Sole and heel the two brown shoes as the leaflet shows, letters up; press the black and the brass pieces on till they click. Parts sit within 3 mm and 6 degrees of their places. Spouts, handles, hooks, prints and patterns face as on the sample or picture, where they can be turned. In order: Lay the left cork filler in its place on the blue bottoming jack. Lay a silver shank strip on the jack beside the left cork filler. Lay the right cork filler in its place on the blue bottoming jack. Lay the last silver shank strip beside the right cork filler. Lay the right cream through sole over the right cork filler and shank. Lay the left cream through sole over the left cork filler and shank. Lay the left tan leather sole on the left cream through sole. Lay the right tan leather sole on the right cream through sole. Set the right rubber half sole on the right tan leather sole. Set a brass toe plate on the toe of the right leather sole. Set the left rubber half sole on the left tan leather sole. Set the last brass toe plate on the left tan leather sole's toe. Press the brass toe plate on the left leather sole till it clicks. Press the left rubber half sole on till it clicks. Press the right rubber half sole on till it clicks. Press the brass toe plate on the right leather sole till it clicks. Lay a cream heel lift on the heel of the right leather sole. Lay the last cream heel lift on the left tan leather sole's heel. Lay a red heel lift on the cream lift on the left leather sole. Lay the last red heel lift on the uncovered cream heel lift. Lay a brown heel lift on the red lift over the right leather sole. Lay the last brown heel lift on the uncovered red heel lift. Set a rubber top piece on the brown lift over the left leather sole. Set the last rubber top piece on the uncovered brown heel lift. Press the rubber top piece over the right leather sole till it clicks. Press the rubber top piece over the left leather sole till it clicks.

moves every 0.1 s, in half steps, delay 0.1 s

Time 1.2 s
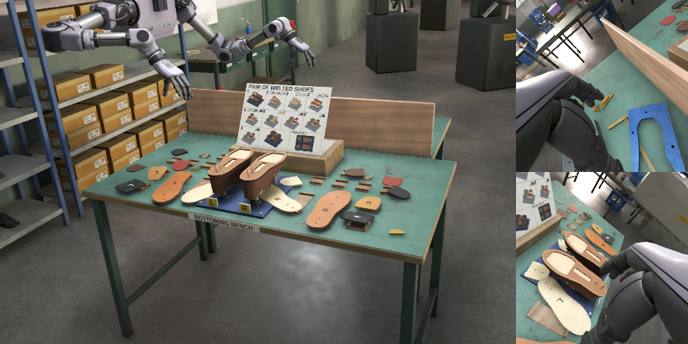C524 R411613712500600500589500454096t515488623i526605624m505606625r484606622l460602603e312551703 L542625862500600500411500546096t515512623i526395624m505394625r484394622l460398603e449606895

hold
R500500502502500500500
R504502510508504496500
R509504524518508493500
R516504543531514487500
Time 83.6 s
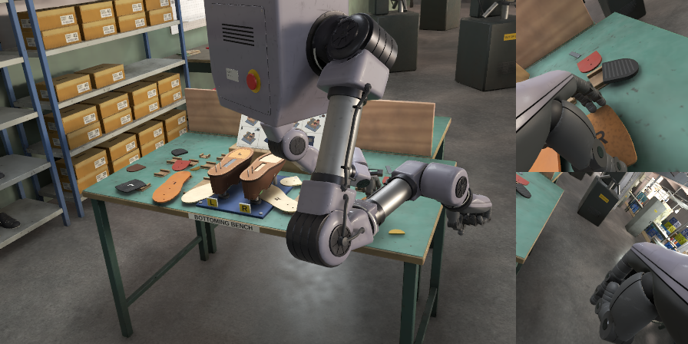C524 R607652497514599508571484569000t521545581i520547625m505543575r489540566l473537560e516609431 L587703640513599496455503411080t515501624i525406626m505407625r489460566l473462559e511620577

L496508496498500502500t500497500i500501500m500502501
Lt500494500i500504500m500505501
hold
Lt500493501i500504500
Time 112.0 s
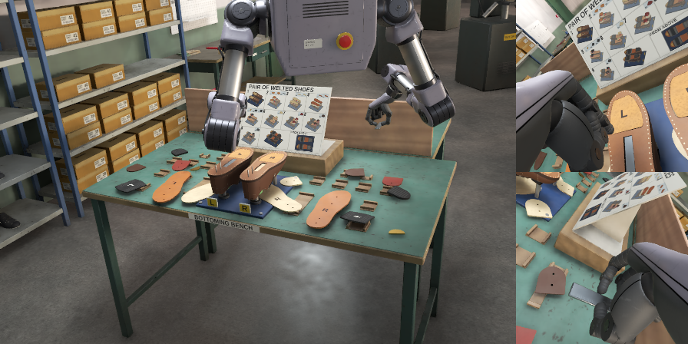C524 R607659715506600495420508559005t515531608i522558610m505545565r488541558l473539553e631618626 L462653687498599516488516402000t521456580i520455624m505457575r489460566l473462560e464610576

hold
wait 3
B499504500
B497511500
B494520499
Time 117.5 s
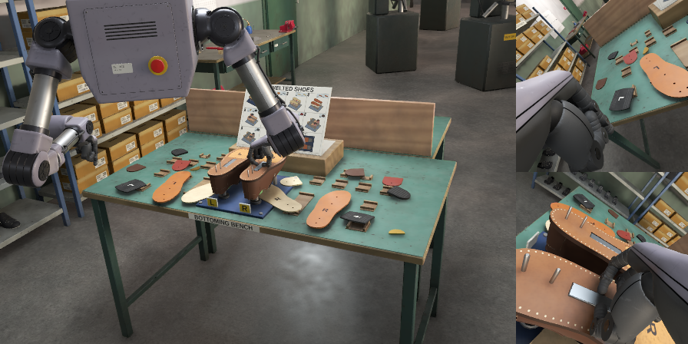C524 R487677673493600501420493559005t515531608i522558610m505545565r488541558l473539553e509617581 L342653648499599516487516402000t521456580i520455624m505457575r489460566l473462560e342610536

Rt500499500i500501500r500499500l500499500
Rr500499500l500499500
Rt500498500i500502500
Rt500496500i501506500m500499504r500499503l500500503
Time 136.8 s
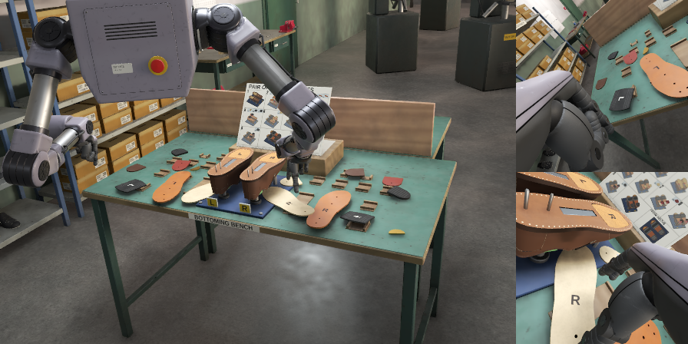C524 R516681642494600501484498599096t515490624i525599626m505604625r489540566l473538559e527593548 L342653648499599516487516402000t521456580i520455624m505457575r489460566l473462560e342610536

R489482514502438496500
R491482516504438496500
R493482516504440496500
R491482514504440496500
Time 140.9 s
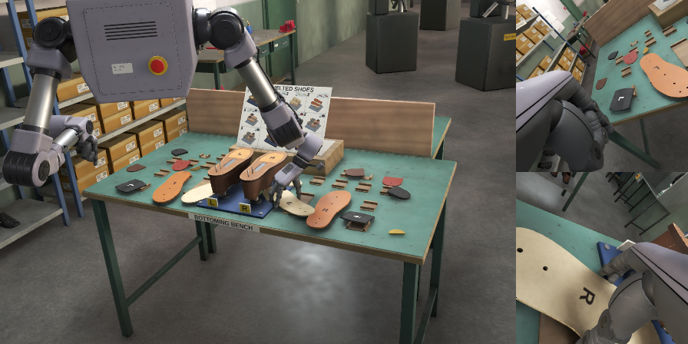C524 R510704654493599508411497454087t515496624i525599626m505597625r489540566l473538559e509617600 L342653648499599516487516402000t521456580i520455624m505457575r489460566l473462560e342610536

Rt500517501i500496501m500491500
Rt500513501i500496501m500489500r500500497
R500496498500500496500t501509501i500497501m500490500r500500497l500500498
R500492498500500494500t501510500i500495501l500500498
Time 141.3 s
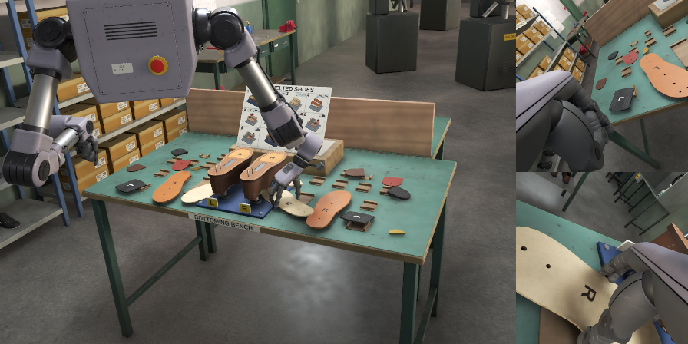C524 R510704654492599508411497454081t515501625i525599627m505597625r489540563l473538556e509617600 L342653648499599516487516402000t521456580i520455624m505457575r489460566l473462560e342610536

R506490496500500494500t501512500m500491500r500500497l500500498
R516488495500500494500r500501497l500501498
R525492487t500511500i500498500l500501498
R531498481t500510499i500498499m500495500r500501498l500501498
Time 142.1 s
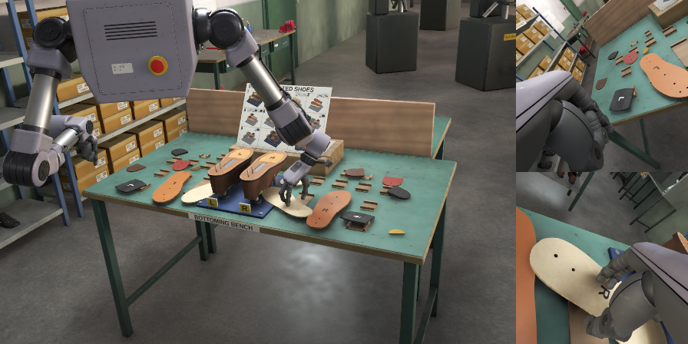C524 R520701649497600508411501454053t516518624i524589628m505583625r488541558l473539553e516614594 L342653648499599516487516402000t521456580i520455624m505457575r489460566l473462560e342610536

R498500502t500504500m500495500r500500503
R500500500t500492500i499490499m500505500
Rt500487500i500496500m500511500
Rt500484500i500501500m500514500
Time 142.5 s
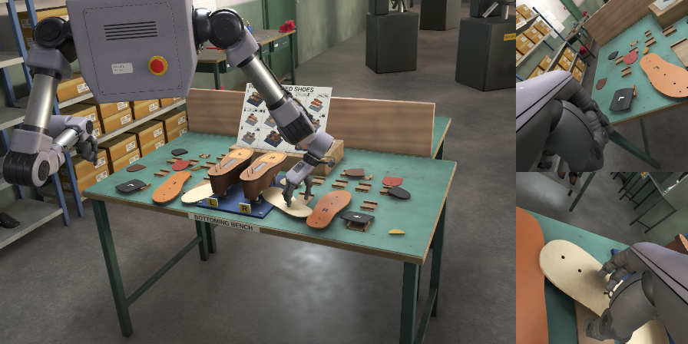C524 R521701648497600508411501454057t515515625i525593626m505581625r489540566l473538560e517613594 L342653648499599516487516402000t521456580i520455624m505457575r489460566l473462560e342610536

Rt500486500i501508500m500512500
Rt500488499i501509500m500511500
Rt500490499m500510500
hold
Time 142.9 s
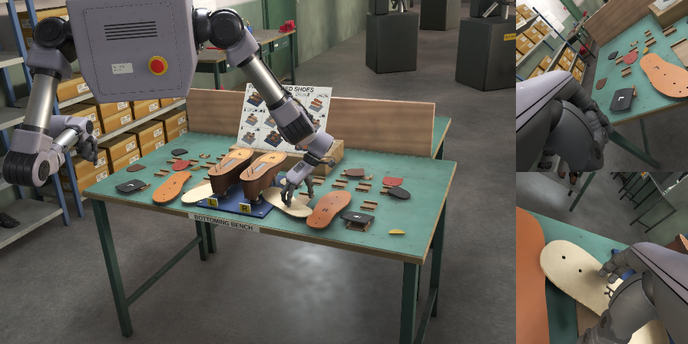C524 R521701648497600508411501454087t515496625i525598626m505598626r489540566l473538560e517613594 L342653648499599516487516402000t521456580i520455624m505457575r489460566l473462560e342610536

Ri500503500
hold
R500492500
R500482500
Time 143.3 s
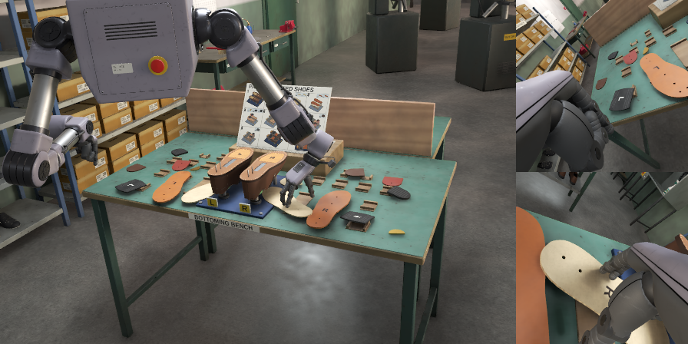C524 R521701648497600508411501454096t515490624i526603625m505604626r489540566l473538560e517613594 L342653648499599516487516402000t521456580i520455624m505457575r489460566l473462560e342610536

hold
R500496498
hold
hold
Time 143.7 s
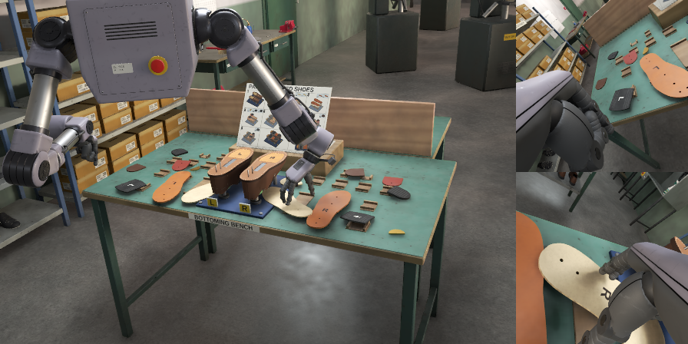C524 R521699648497600508411501454096t515490624i525601626m505604625r489540566l473538560e518612592 L342653648499599516487516402000t521456580i520455624m505457575r489460566l473462560e342610536

R488500505496500500500
R473500513492498500500
R459502520488498499500
R453506522486498499500
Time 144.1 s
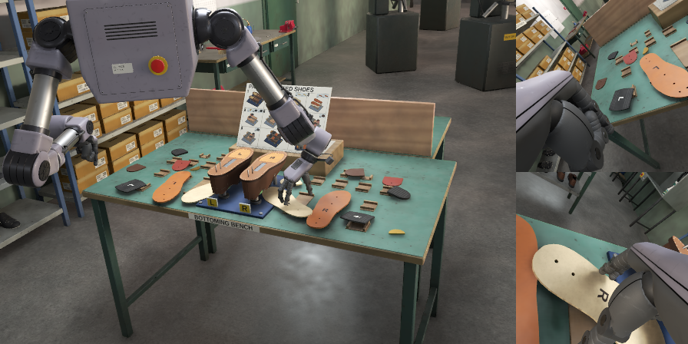C524 R517699649497600504412500453096t515490624i525601626m505604625r489540566l473538560e514615596 L342653648499599516487516402000t521456580i520455624m505457575r489460566l473462560e342610536

R457514520488498499500
R467522515490498500500
R482524507
R492522502
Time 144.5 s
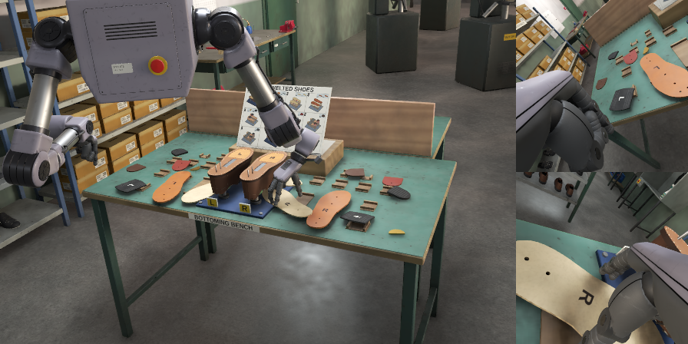C524 R509703653497600496412495452096t515490624i525601626m505604625r489540566l473538560e505617605 L342653648499599516487516402000t521456580i520455624m505457575r489460566l473462560e342610536

hold
R500504500
Rt500504501i500501500m500498500
Rt500507501i500498500m500495500
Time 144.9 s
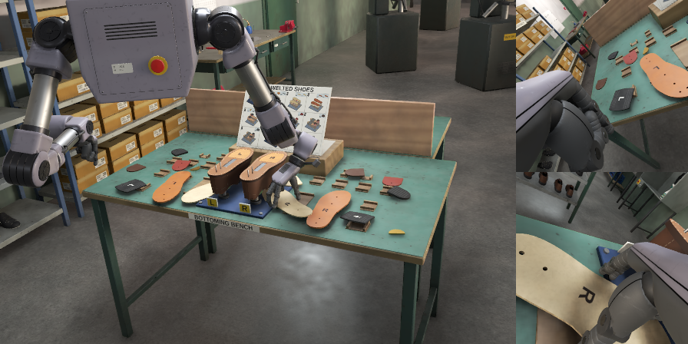C524 R508705653497600496412495452096t515490624i525601626m505605625r489540566l473538560e505618606 L342653648499599516487516402000t521456580i520455624m505457575r489460566l473462560e342610536

hold
Rt500505500i500497500m500494500
Rt500504500i500497500m500494501
Rt500504500i500497500m500494501
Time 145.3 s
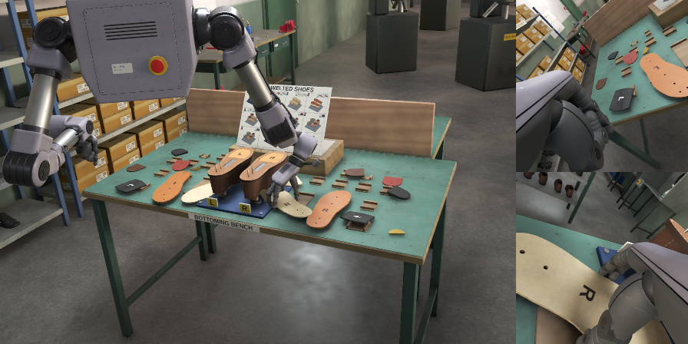C524 R508705653497600496412495452087t515497625i525599626m505601625r489540566l473538560e504618606 L342653648499599516487516402000t521456580i520455624m505457575r489460566l473462560e342610536

Rt500499500i500501500m500494501
hold
Rt500504500i500498500m500498500
Rt500512501i500494500m500495500r500500498l500500498
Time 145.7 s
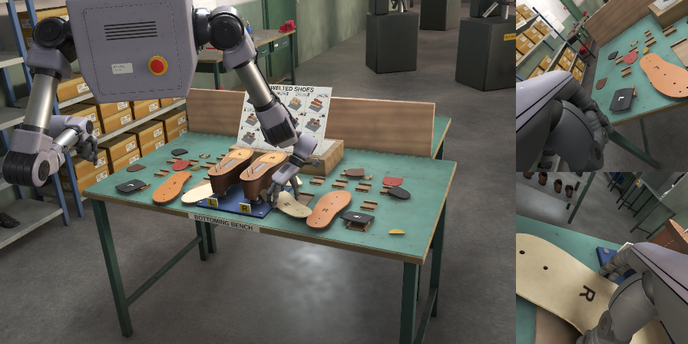C524 R508705653497600496412495452088t515496624i525599626m505600625r489540566l473538560e505618606 L342653648499599516487516402000t521456580i520455624m505457575r489460566l473462560e342610536

Rt501518501i499492501m500492500r500500497
Ri499492501m500490500l500500497
R502500500t501517501i499491502m500489501r500500497
R502496500500500496500i499490501r500500497l500500498
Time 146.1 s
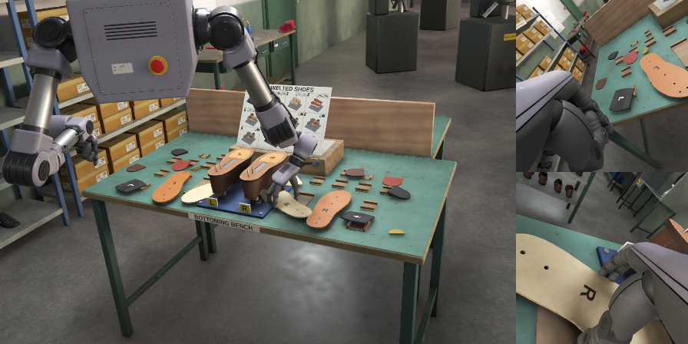C524 R508705653497600496412495452083t515500625i525597625m505599625r489540563l473538557e505618606 L342653648499599516487516402000t521456580i520455624m505457575r489460566l473462560e342610536

R502492498502500494500l500500498
R508492494i499492501m500492500r500500497l500500498
R517496487502500496500t500514500m500490500l500500498
R527498485i500498500m500491500r500501497l500501498
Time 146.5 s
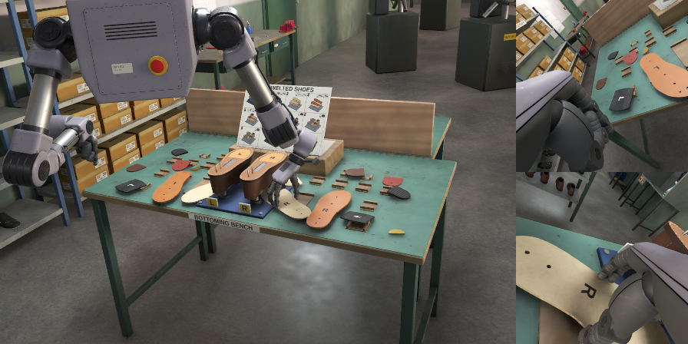C524 R510703652499600497412498452068t515508626i524589627m505595625r489540560l473538555e506618603 L342653648499599516487516402000t521456580i520455624m505457575r489460566l473462560e342610536

R533500481t500510499i500495500m500493500r500501497l500501498
R541500478t501510498i499491499m500492499l500501498
R545500476t501510498i499490499m500490499r500501498l500501498
R537500482t500510498i499490499m500491499r500501499
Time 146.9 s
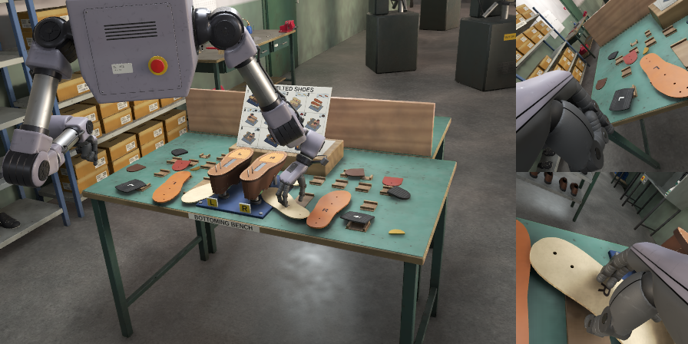C524 R519702647500600497412499452043t516524624i524581626m505583625r488542556l473539552e512615600 L342653648499599516487516402000t521456580i520455624m505457575r489460566l473462560e342610536

R518500491t500510498i499490499m500490499r500501499l500501499
Rt500509498i499491499m500491499r500501500
Rt500508498i499492499m500492499
R500500500t500505499i500494499
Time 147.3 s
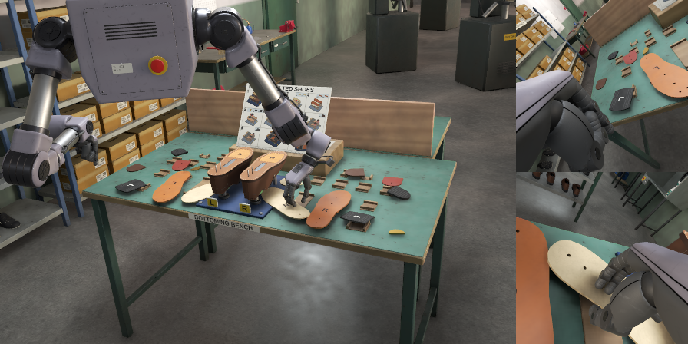C524 R521702646500600497412499452023t516534622i523571625m505572624r488543556l472540551e513615600 L342653648499599516487516402000t521456580i520455624m505457575r489460566l473462560e342610536

Rt499492503i501505502m500505502r500499502l500499502
Rt499473505i502519503m500522503r500499505l501498505
Rt500459503i503530501m500532501r500497509l500499506
Rt500466500i503531498m500527500l500499505
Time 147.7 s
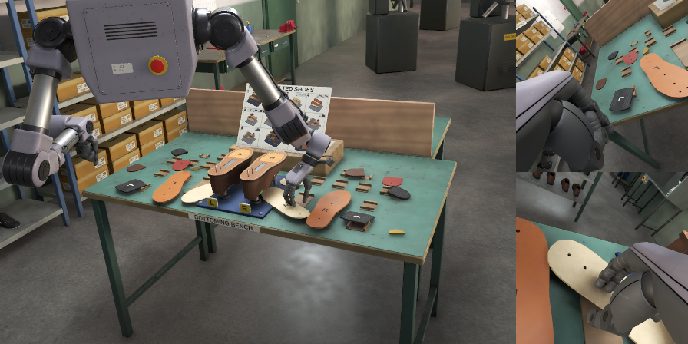C524 R521702646500600497412499452046t515520626i523579627m505583626r488542559l473538554e513615600 L342653648499599516487516402000t521456580i520455624m505457575r489460566l473462560e342610536

Rt500477498i502524496r500499505l500499504
Ri501508498r500500502
Ri500499500
R500498500
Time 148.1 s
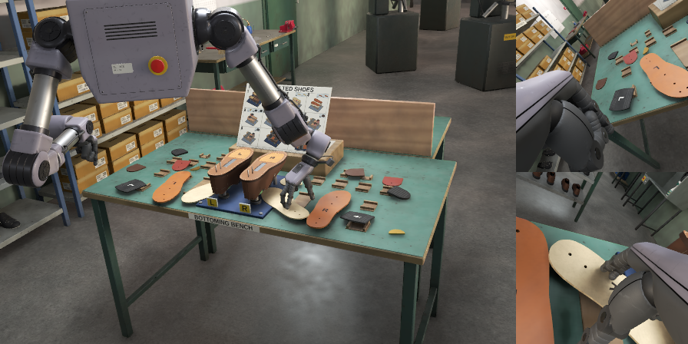C524 R521702646500600497412499452096t515490624i526603625m505604626r489540566l473537559e513615600 L342653648499599516487516402000t521456580i520455624m505457575r489460566l473462560e342610536

R500490500
R500484500
R500488500
hold
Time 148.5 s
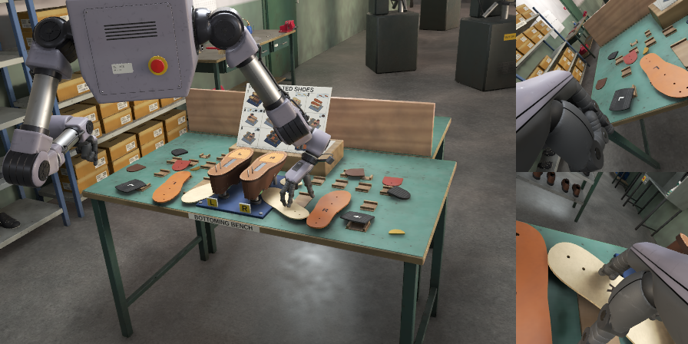C524 R521700646501600497412499452096t515490623i525599626m505604626r489540566l473537559e514614598 L342653648499599516487516402000t521456580i520455624m505457575r489460566l473462560e342610536

hold
hold
R490498498498502500500t500505501i500501499m500497500
R478496495t500508501i500498499m500494500
R472496493498502500500t500511501i500495499m500491500
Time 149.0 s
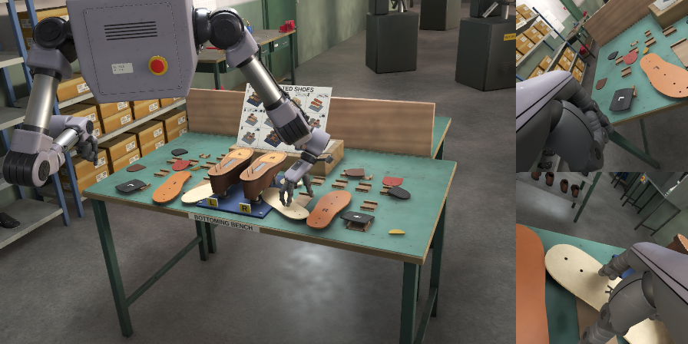C524 R519700646501600496412499453091t515494624i525598627m505601626r489540566l473537559e514615596 L342653648499599516487516402000t521456580i520455624m505457575r489460566l473462560e342610536

R472496493498504500500t500510500i500494498m500490499
R474496495498504500500t500506499i499493499m500489500
R472496493496502500500t500503498i499492500m500489500
R472496495496502500500t500502499m500495500
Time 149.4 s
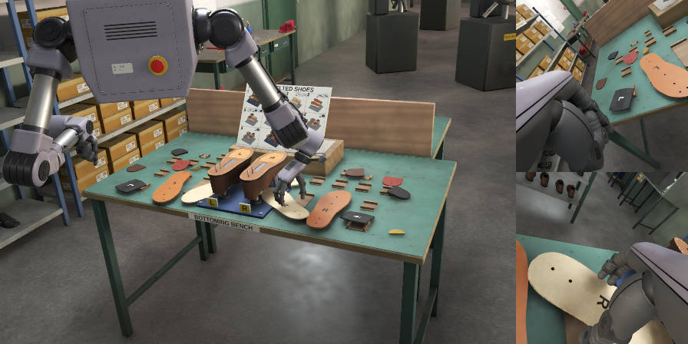C524 R514699644501600495411498455071t515504625i524590625m505590625r489540566l473537559e513616594 L342653648499599516487516402000t521456580i520455624m505457575r489460566l473462560e342610536

R474496495498504500500t500504500i500495500m500495500
R486498495t500505500i500497500
Rt500507501i500497500m500496500
R500500502t500501500i500499500m500499500
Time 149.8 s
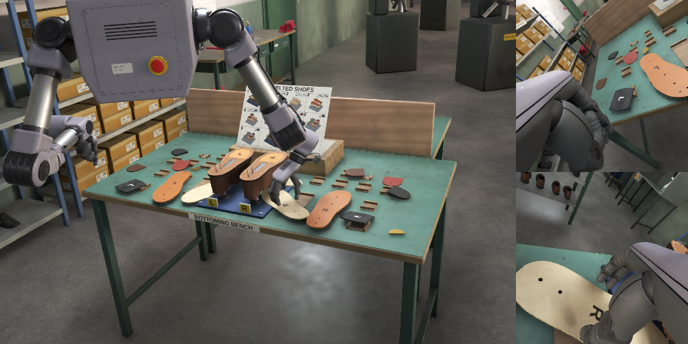C524 R510698643501600493410498456059t515509624i524584626m505583625r489540566l473537559e511617591 L342653648499599516487516402000t521456580i520455624m505457575r489460566l473462560e342610536

Rt500502500i500499500m500499500
Rt499500500m500501500
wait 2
Rt500498500i500502500m500502500
Rt500494500i501506500m500505500
Rm500505500
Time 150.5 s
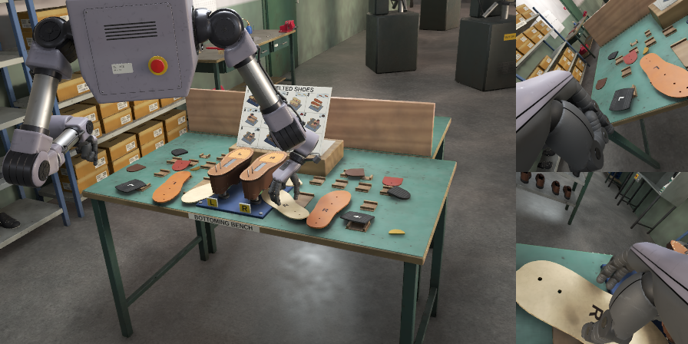C524 R509698644501600493410498456059t515510625i524584626m505584625r489540566l473537559e511617591 L342653648499599516487516402000t521456580i520455624m505457575r489460566l473462560e342610536

hold
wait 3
R500502500
R500514498
R500528498
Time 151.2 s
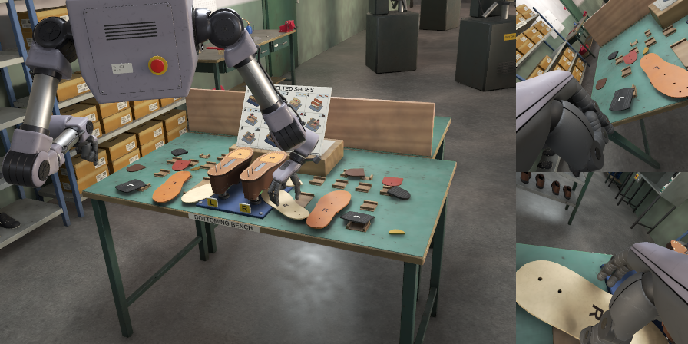C524 R510698644501600493410498456069t514505625i524589626m505589625r489540566l473537559e511617591 L342653648499599516487516402000t521456580i520455624m505457575r489460566l473462560e342610536

R500530498
R498524498
R498514500
R500508500t501500500
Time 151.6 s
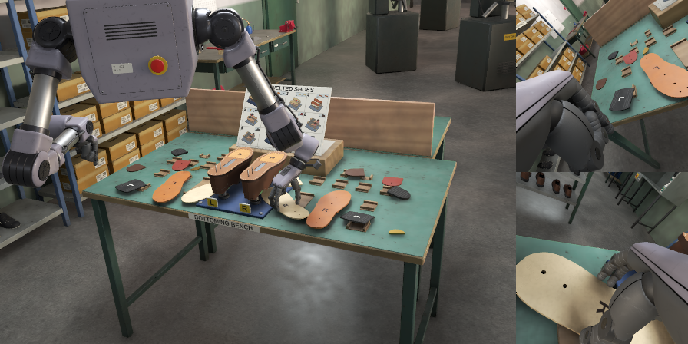C524 R509704643500600493410497456069t515505625i524589625m505589625r489540566l473537559e508618594 L342653648499599516487516402000t521456580i520455624m505457575r489460566l473462560e342610536

Rt500502500i500497500m500496501
Rt500504500i500495500m500495501
hold
R500506500500500498500i500495500
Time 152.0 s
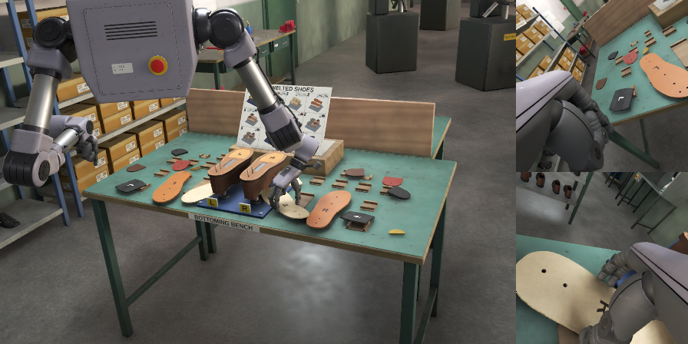C524 R509704643500600493410497456068t515505625i524588625m505588625r489540566l473537559e508618595 L342653648499599516487516402000t521456580i520455624m505457575r489460566l473462560e342610536

Rt500504500i500495500
Rt500504500i500495500m500495500
Ri500495500
Rt500505500i500499500
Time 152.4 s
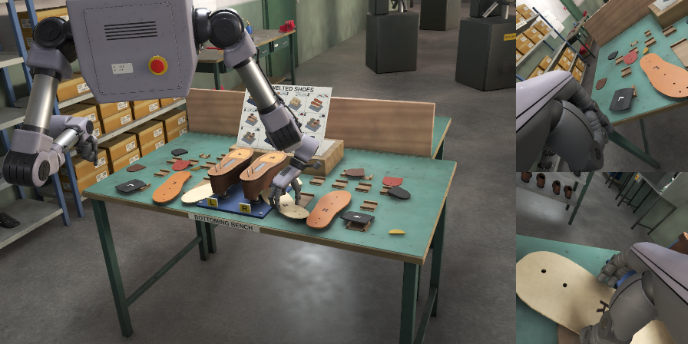C524 R509704643500600493410497456065t515506624i524584625m505588625r489540566l473537559e508618595 L342653648499599516487516402000t521456580i520455624m505457575r489460566l473462560e342610536

hold
Rm500500501
Rt500505500
hold
Rt500505500i500499500
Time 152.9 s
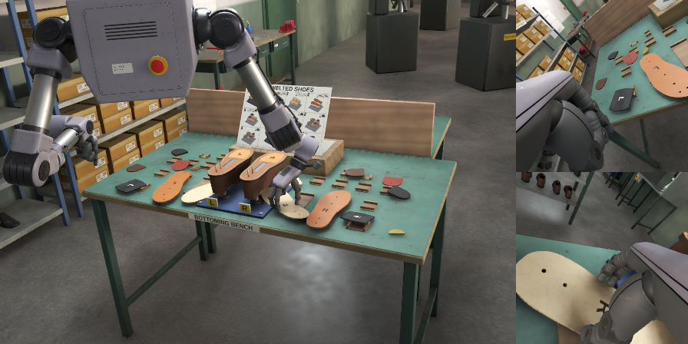C524 R510704643500600493410497456064t515508624i524585625m505589625r489540566l473537559e508618595 L342653648499599516487516402000t521456580i520455624m505457575r489460566l473462560e342610536

Rt500501500
Rt500507500i500496500m500496500r500500499l500500499
Rt501512500i500494500m500494500r500500497l500500498
Rt501515499i499492500m500492500l500500497
Rr500500497
Rr500500497l500500498
Rm500493500l500500498
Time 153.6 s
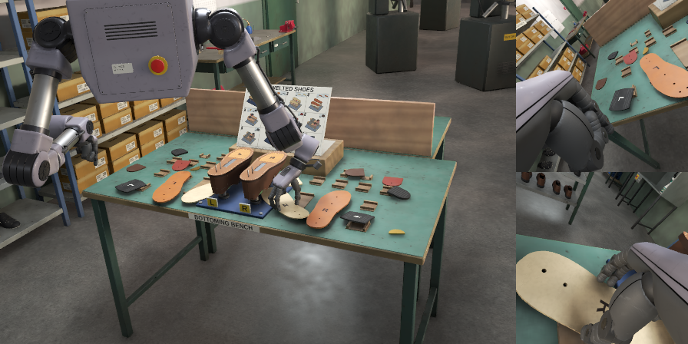C524 R510704643500600493410497456063t515508624i524585625m505589625r489540562l473537556e508618595 L342653648499599516487516402000t521456580i520455624m505457575r489460566l473462560e342610536

R498504498r500500497l500500498
R500498498498500498500
R500490500496500498500r500501497l500501498
R498482500496500496500
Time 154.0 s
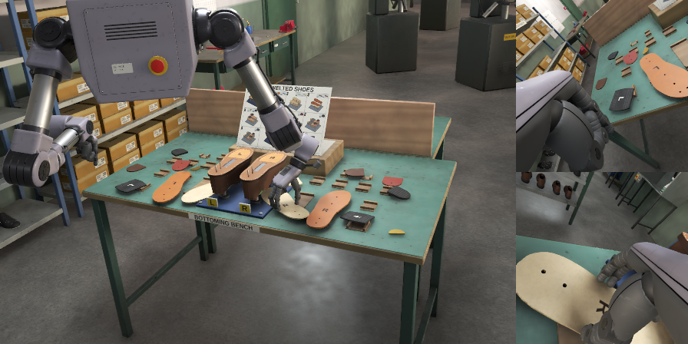C524 R509703643501600492410497456063t515508624i524585626m505588625r489540559l473537554e508618595 L342653648499599516487516402000t521456580i520455624m505457575r489460566l473462560e342610536

R500474496494500496500
R505474486494500498500r500501498l500501498
R509478474
R514488461498500500500
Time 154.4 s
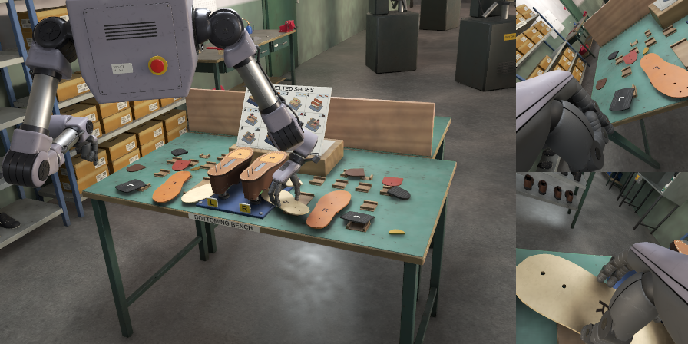C524 R510698641503599489410498456063t515508624i524585626m505588625r488542557l473539552e510617592 L342652648499599516487516402000t521456580i520455624m505457575r489460566l473462560e342610536

R516494451
R516496447r500501500l500501499
R518494445
R518494447
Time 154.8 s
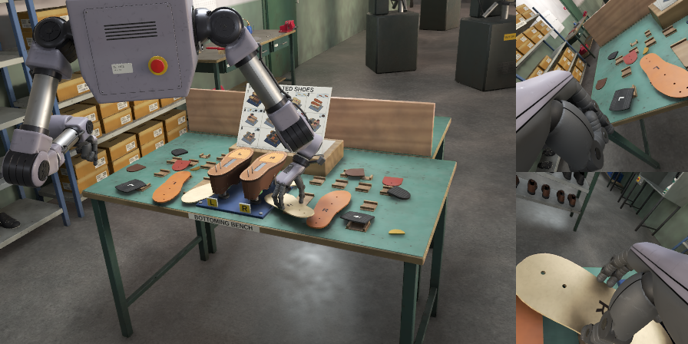C524 R513696631503599488410497456063t514508624i524585626m505588625r488542556l472539551e516614583 L342652648499599516487516402000t521456580i520455624m505457575r489460566l473462560e342610536

R514490457
R509480468
R507472484
R504470494
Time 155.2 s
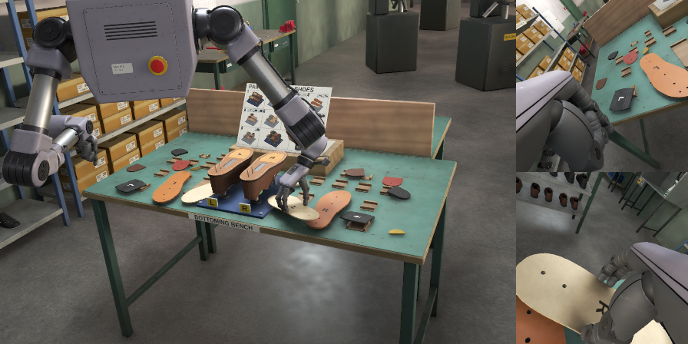C524 R516693622503599488410497456063t514508624i524585626m505588625r488543556l472540550e523609574 L342652648499599516486516402000t521456580i520455624m505457575r489460566l473462560e342610536

R500478500
R500490500
hold
R500500500
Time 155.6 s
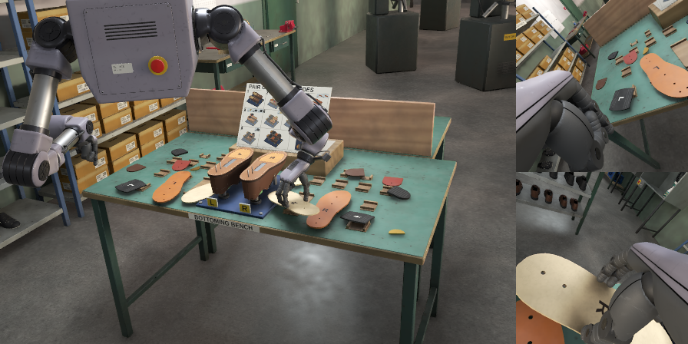C524 R516689622503599488410497456063t514508624i524585626m505588625r488543556l472540550e527605572 L342653648499599516487516402000t521456580i520455624m505457575r489460566l473462560e342610536

hold
R500492500
R500474500
R500456504500502498500
R498438508500504498500
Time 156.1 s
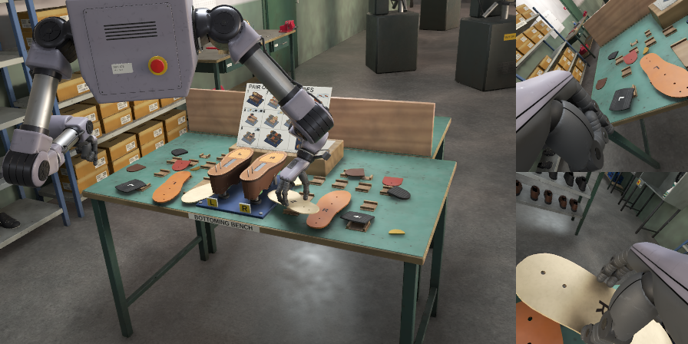C524 R516687622503599488410497456063t514508624i524585626m505588625r488543556l472540550e529603571 L342652648499599516487516402000t521456580i520455624m505457575r489460566l473462560e342610536

R491422514502506498500
R487408521502510496500
R476410535504518494500
R464428554506528492500
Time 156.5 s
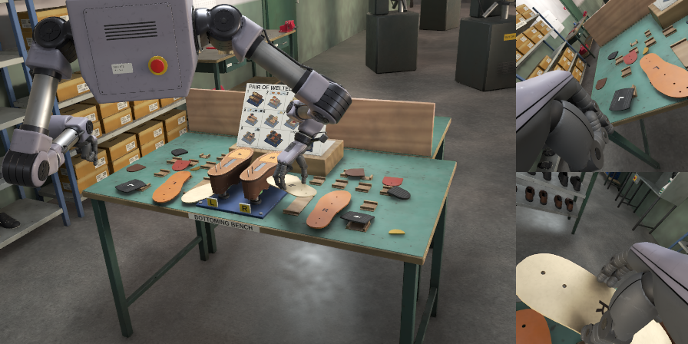C524 R514668626506599489407502462063t515508624i524585626m505588625r488543556l472540550e546583573 L342653648499599516487516402000t521456580i520455624m505457575r489460566l473462560e342610536

R451454572506538492500
R444474584508544492500
R440488589510548494500
R440492587512550497500
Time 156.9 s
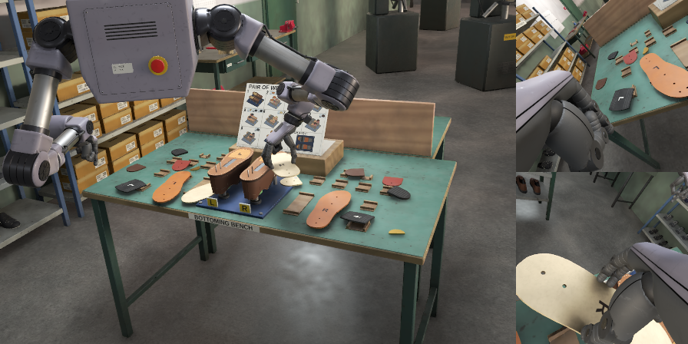C524 R505659639510599492401508486063t514508624i524585626m505588625r488543556l472540550e544586576 L342653648499599516487516402000t521456580i520455624m505457575r489460566l473462560e342610536

R440492589512552501500
R440492589512552505500
R446498580512548509500
R453506566510542508500
